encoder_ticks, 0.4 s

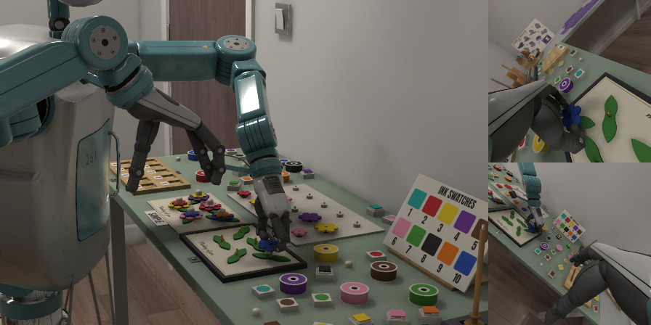R joints 110 98 -70 136 -76 75 -168, 361 -324 263, 0 0 -100, 86 50 0, 96, tips 15 -12 123, 21 106 124, 4 106 125. L joints 102 26 -114 105 64 -34 34, 479 6 30, 0 1 -100, -49 87 1, 22, tips 17 -20 106, 17 -72 108, 6 -44 72. Torso joints 243. Base. Camera 562 -1302 564, -10 96 -27, 99 10 0
3304,3158,1252,3597,1183,2898,134,96,15,-12,123,21,106,124,4,106,125,3211,2344,749,3247,2773,1663,2433,22,17,-20,106,17,-72,108,6,-44,72,243,0,0,2048

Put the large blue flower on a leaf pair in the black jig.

3304,3158,1252,3596,1183,2898,134,96,15,-12,123,21,106,124,4,106,125,3189,2343,744,3231,2762,1683,2420,21,17,-21,106,17,-71,108,6,-44,72,243,0,0,2048
